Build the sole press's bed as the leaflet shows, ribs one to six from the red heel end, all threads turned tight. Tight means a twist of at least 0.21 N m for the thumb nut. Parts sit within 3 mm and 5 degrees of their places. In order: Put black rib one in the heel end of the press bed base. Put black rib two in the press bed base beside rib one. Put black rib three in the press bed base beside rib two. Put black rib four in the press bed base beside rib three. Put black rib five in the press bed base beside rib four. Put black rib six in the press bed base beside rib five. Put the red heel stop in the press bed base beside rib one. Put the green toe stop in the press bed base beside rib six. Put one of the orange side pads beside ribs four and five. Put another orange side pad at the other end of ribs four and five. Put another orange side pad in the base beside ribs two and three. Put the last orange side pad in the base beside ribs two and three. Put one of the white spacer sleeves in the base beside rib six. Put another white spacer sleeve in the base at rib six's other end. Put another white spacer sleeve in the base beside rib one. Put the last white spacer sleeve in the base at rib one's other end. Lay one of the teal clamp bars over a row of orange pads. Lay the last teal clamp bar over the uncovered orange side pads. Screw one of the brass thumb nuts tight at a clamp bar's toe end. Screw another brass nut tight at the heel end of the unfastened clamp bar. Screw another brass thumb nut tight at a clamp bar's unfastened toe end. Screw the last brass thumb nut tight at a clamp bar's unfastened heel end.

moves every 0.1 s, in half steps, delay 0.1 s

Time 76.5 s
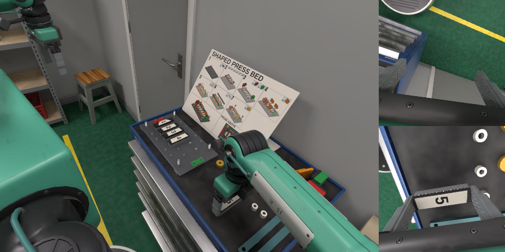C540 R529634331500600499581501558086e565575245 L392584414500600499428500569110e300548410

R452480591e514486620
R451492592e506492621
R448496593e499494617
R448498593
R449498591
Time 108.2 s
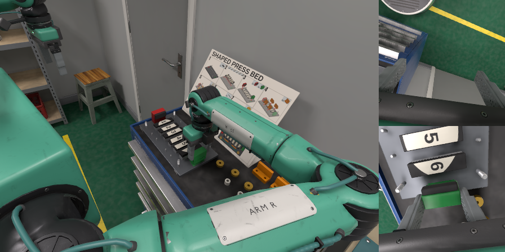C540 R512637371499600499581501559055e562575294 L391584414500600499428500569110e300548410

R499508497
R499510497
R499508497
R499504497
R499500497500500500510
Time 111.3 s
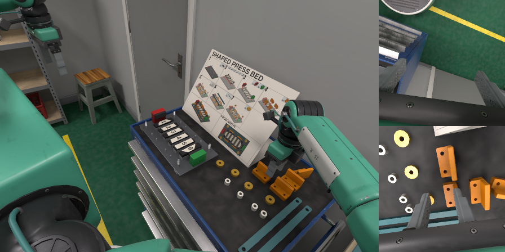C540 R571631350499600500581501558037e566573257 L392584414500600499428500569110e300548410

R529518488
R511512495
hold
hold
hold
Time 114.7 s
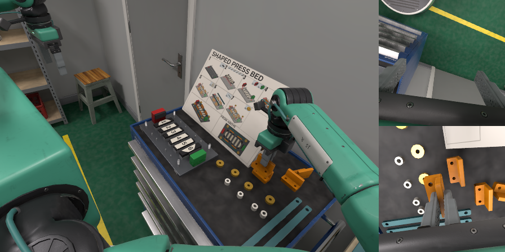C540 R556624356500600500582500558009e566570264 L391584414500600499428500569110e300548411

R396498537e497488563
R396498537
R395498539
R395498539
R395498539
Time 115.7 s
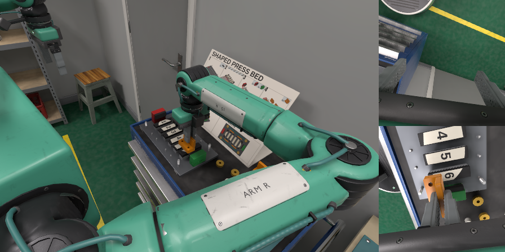C540 R498626378500600499582501558009e557567307 L391584414500600499428500569110e300548410

R433544521
R462540511
R487532501
R499516497
hold
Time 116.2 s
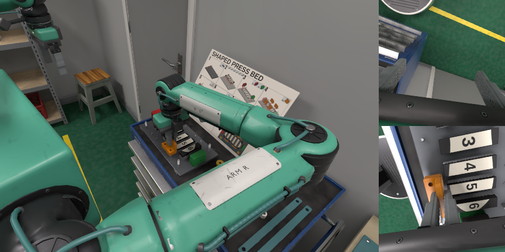C540 R488635382499600500582501558009e553572315 L391584414500600499428500569110e301548410

hold
hold
hold
hold
R501498496
hold
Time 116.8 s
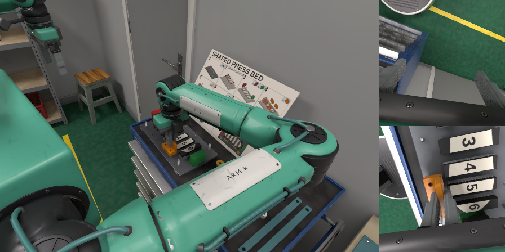C540 R488635381499600500582501558009e553572315 L391584414500600499428501569110e300548410

R501498496
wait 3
R499502497
R499506497501498498500
R502510497
R502510497500500500500
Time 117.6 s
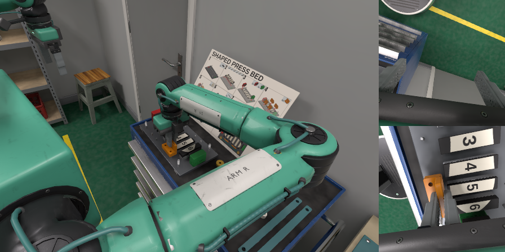C540 R488636381500600500581500558009e553573315 L391584414500600499428501569110e300548410

R499510497
R499510497
R499508497
R501508496
hold
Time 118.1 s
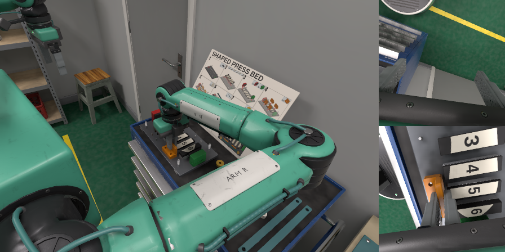C540 R488639381500600500581500558009e553575315 L391584414500600499428501569110e300548410

R499500497500500500510
hold
hold
hold
hold
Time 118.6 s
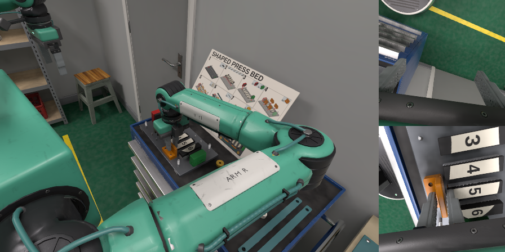C540 R488640381500600500581500558019e553575315 L391584414500600499428501569110e301548410

hold
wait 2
R501482496
R505466496
R527456489500492500500
R553456482500482500500
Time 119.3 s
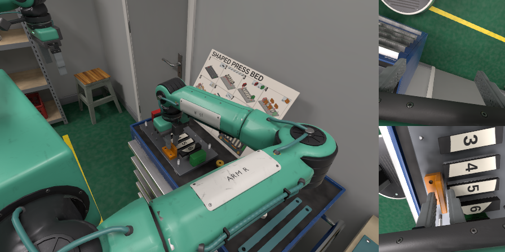C540 R490635381500600500581500559019e554572313 L391584414500600499428501569110e300548410

R579468471500476500500
R598486464500470500500
R605496464500466500500
R605498464500468500500e526500421
R603498465500468500500e521500425
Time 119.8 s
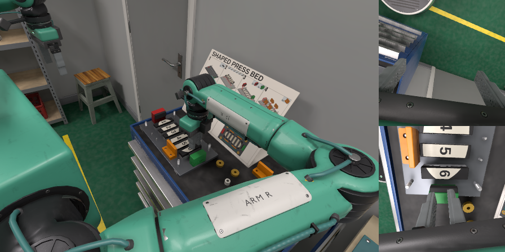C540 R511630374500600500564500576019e562571296 L392584414500600499428500569110e300548410

R603500465500466500500e517504427
R604500463500466500500e513504430
R605498464500468500500
R605498464500468500500
R604500466500466500500
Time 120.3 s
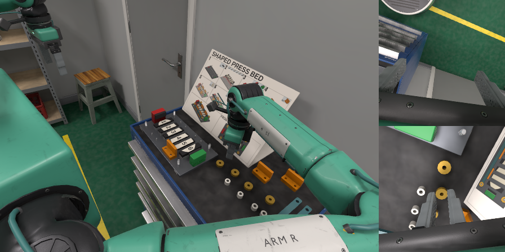C540 R543630364499600500535500594019e566572272 L391584414500600499428501569110e300548410

R605500471500466500500
R606498477500466500500
R606498484501466498500
R606498491501466498500e500498500
R608500497500468500500e499494519
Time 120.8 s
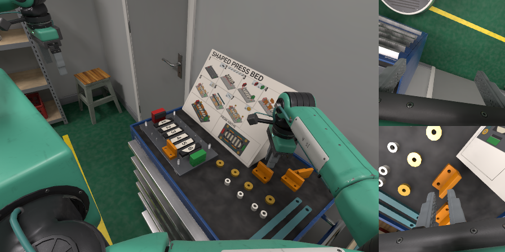C540 R573630358499600500503500600019e567573266 L392584414500600499428500569110e300548410

R606502503500468500500
R597508506501470498500
R584512508501474498503
R553518507501482498500
R527520503501492498500
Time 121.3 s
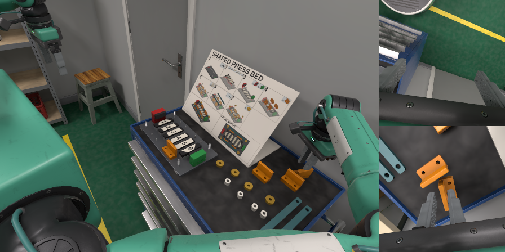C540 R598632359498600500478500597021e566574272 L392584414500600499428500569110e300548410

R507512500
hold
hold
hold
hold
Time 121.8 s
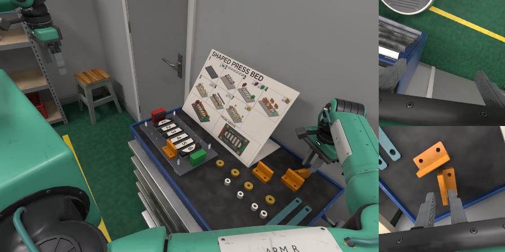C540 R602635360499600500474500597022e566575274 L392584414500600499428500569110e300548410

R498498499500498500500
R498498499
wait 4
R498498499
hold
hold
hold
R498518499
R498538499500502500500
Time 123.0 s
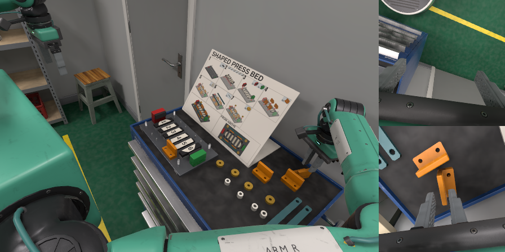C540 R602635360499600500473500596022e566575274 L392584414500600499428500569110e300548410

R499538497
R499528497
R498514499
hold
hold
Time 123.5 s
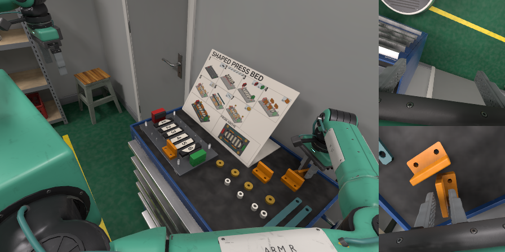C540 R602643360499600500474500597022e566579275 L392584414500600499428500569110e300548410

R499498497500500500479
R499498497
hold
hold
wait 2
R499484497
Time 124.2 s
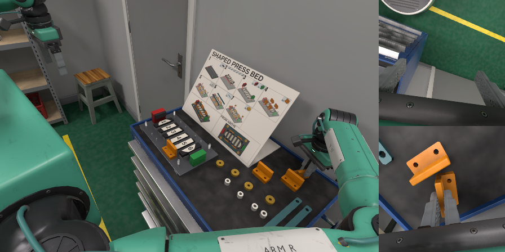C540 R602643360499600500474500597009e566579275 L392584414500600499428500569110e300548410

R497464498
R488438499500504500500
R473422497500508500500
R442438497500518500500
R411468496500528500500
